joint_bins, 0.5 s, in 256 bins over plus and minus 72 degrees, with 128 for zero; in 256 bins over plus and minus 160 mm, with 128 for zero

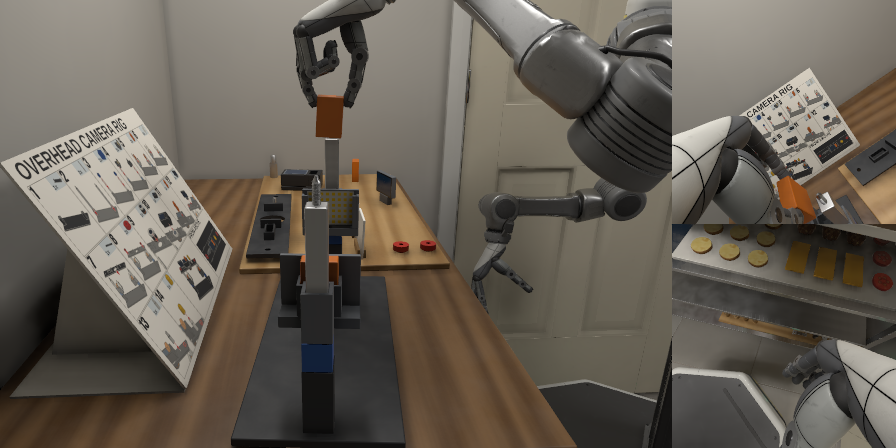R joints 2 14 -33 97 -155 86 -162, 299 -20 556, -62 1 -78, 73 36 -58, 104, tips 9 -10 133, 25 112 135, 7 113 135, -11 113 131. L joints -15 77 46 128 67 -97 55, 422 601 1101, 6 -5 -100, -83 -56 -2, 20, tips 14 -21 134, 17 -67 136, 7 -49 68, -11 -47 60. Torso joints 671. Base. Camera 7 1220 1177, 51 -79 -33, -84 -54 0

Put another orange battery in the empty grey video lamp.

128 128 128 128 128 128 128 255 128 128 128 128 128 128 128 128 128 128 128 128 123 119 119 132 116 136 127 14 128 128 128 128 128 128 128 128 128 128 128 128 128 128 128 128
